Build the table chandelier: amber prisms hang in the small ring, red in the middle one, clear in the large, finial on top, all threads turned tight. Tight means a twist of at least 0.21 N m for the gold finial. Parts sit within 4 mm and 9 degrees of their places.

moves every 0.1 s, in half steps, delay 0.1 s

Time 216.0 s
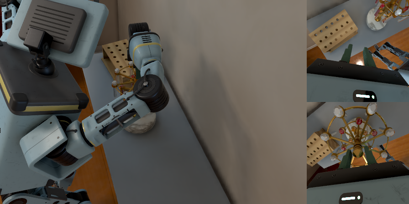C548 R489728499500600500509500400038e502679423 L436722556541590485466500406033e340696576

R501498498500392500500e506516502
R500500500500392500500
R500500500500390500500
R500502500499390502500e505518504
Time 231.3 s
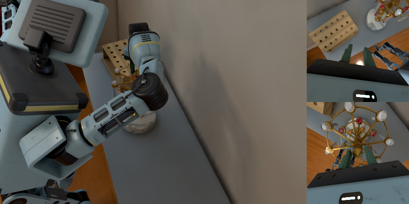C548 R489728499500600500596500471039e502678423 L436722556541590485466500406033e340696576

R500500500500398500500
R500500500500398500500e505516504
R500500500500398500500
R500500500500398500500
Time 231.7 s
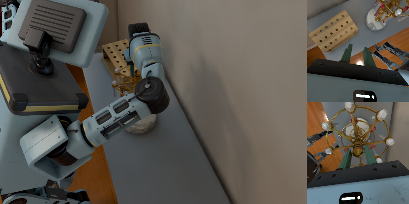C548 R489728499500600500589500546039e503682424 L436722556541590485466500406033e340696576

R500500500500398500500e505518504
R500500500500398500500
R500500500500398500500e503514503
R500500500499398502500
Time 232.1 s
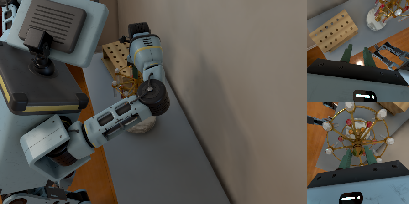C548 R489728499500600500531500595039e504686424 L436722556541590485466500406033e340696576

R500500500500400500500e503514505
R500500500502398501500
R500500500502398501500e503512503
R500500500500398500500
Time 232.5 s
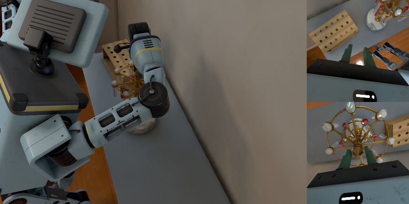C548 R489728499500600500454500589039e505689425 L436722556541590485466500406033e340696576

R499500502500398500500e500510506
R500502500499400502500 Le504508501
R500500500500434500500e500502500
R500500500500474500500
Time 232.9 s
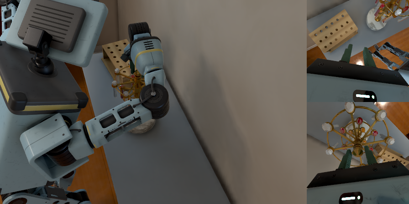C548 R489728499500600500405500532039e506692426 L436722556541590485466500406033e340696576

hold
R498502499500500500460
hold
hold
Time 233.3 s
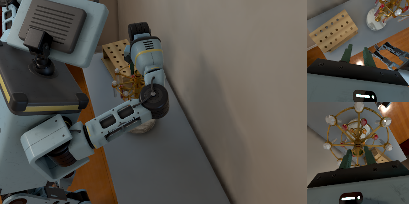C548 R489728499500600500402500521037e505691426 L436722556541590485466500406033e340696576

hold
R500500500500504500500
R500500500500538500500
R500500500500582500500
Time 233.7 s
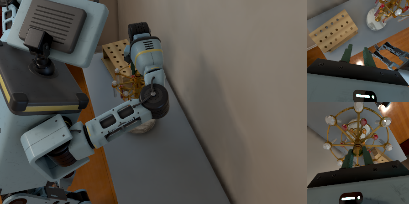C548 R489728499500600500402500521027e505691426 L436722556541590485466500406033e340696576

R500500500500604500500e499490496
R500500500500608500500
R500500500498608499500e496484499
R500502500498608499500
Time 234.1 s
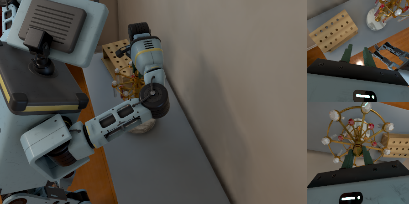C548 R489728499500600500441500580027e505690425 L436722556541590485466500406033e340696576

R500502500498610499500e495480496
R500502500498610499500
R500502500498610499500
R500502500498610499500e494482498
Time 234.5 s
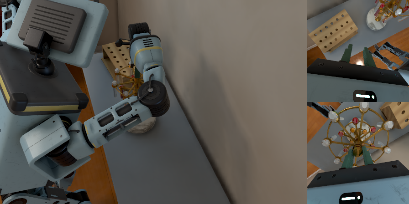C548 R489728499500600501520499598027e505686424 L435722556541590485466500406033e340696576

R500502500498608499500
R500502500498608499500e491478502
R500502500498610501500
R500502500498610501500
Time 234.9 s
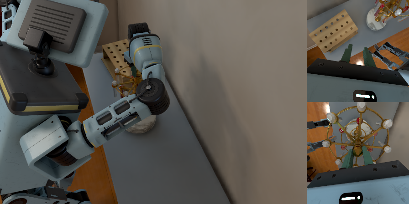C548 R489728499500600501580499560027e503682424 L436722556541590485466500406033e340696576

R500502500498610501500e492482500
R500502500498610501500
R500502500498608499500e489478501
R500502500498608499500
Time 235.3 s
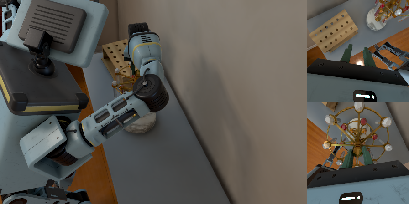C548 R489728499500600501598500480027e502678423 L436722556541590485466500406033e340696576

R500502500498610499500e486474498
R500502500498610499500
R500502500498608499500e485476500
R500502500498610499500
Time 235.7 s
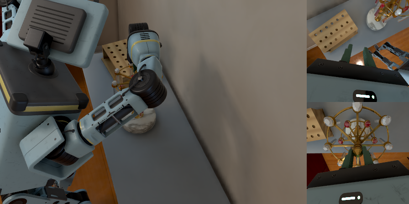C548 R489728499500600500542500409027e499673423 L435722556541590485466500406033e340696576

R500502500498610499500e483474501
R500502500498608499500
R501502498498608499500e478472504
R501502498498606499500
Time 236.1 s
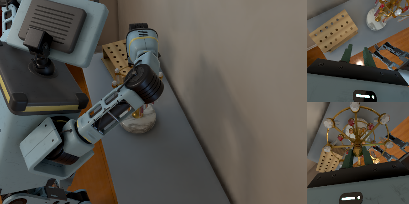C548 R489728499500600501461501408027e496667422 L436722556541590485466500406033e340696576

R501502498498572499500
R500502500498528499500
hold
hold
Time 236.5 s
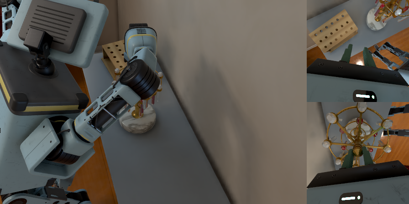C548 R489728499500600501420501440027e493663423 L436722556541590485466500406033e340696576

R501502498498546501500e486486504
R501502498498584501500
R501502498498562499500
hold
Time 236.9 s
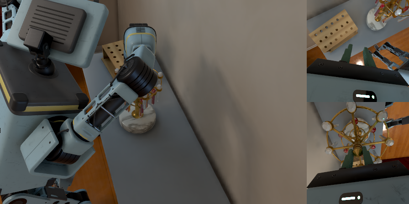C548 R489728499500600501405500469027e490660423 L435722556541590485466500406033e340696576

L502500501
hold
R501502498498500499512
hold
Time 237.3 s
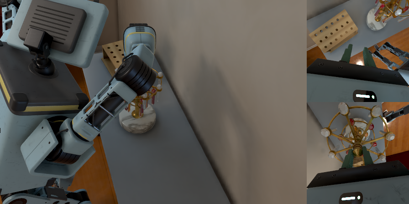C548 R489728499500600501402500478027e490660423 L436722557541590485466500406033e340696576

hold
hold
R501500502500492500500
R499500502500454500500
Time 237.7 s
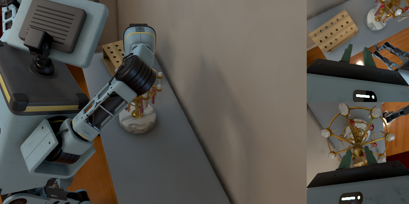C548 R489729499500600500402500478039e489660423 L436722557541590485466500406033e340696576

R500500500499414502500e520520497
R501500498499396502500
R500500500502394501500
R500500500502392501500e520526497
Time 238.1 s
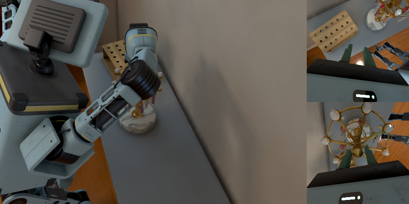C548 R489729499500600500435500424039e493664423 L436722557541590485466500406033e340696576

R500500500500394500500
R499500502500394500500
R500500500500392500500e514522502
R502500501499392502500
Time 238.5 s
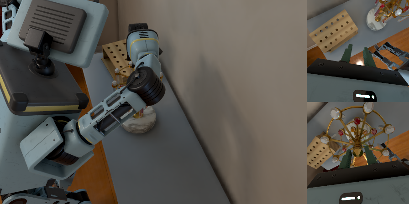C548 R489729499500600500511500401039e498670423 L436722557541590485466500406033e340696576

R500500500499394502500
R500500500500394500500e513524500
R500500500502394501500
R500500500500392500500e508518502
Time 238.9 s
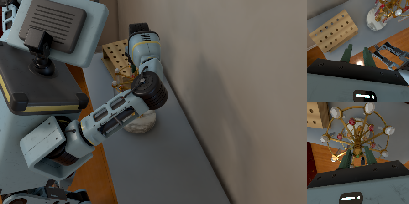C548 R489728499500600500580500440039e501676423 L436722557541590485466500406033e340696576

R500502500500392500500
R500500500500392500500e508518502
R500500500499394502500
R500498500500394500500e505516504
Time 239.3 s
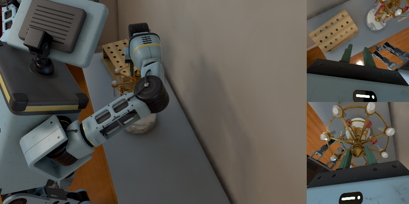C548 R489728499500600500598500518039e503680424 L436722557541590485466500406033e340696576

R500502500500394500500
R500500500502394501500e506516502
R500500500501394502500
R500500500500392500500
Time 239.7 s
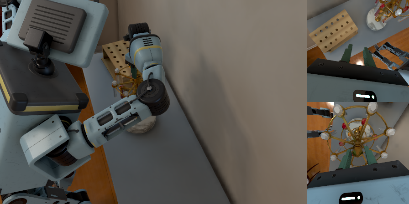C548 R489728499500600500554500584039e504684424 L436722557541590485466500406033e340696576

R500502500500394500500e503514505
R498500499500394500500
R498500499500394500500e501510502
R500500500502392501500
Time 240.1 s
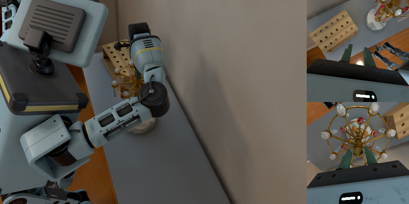C548 R489728499500600500476500597039e505688425 L436722557541590485466500406033e340696576

R502498501502392501500
R500498500500394500500e501508502
R500502500500402500500
R500500500500440500500
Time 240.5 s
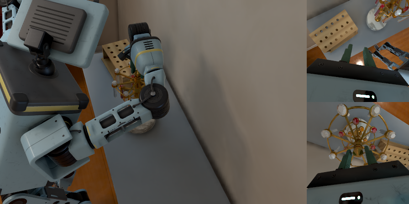C548 R489728499500600500418500557039e505691426 L436722557541590485466500406033e340696576

R500502500499478502500
hold
R500500500500502500492
hold
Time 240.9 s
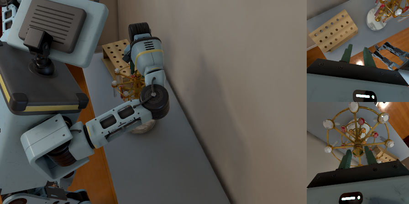C548 R489728499500600500406500533039e506692426 L436722557541590485466500406033e340696576

R500500500500500500492
hold
R500500500500500500492
hold
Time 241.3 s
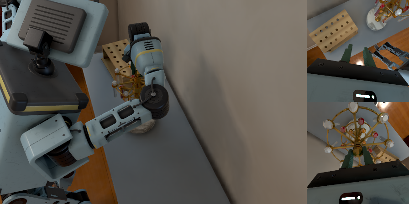C548 R489728499500600500406500533028e506692426 L436722557541590485466500406033e340696576

R500500500500508500500
R500500500500544500500
R500500500500582500500e499490496
R500500500499598498500
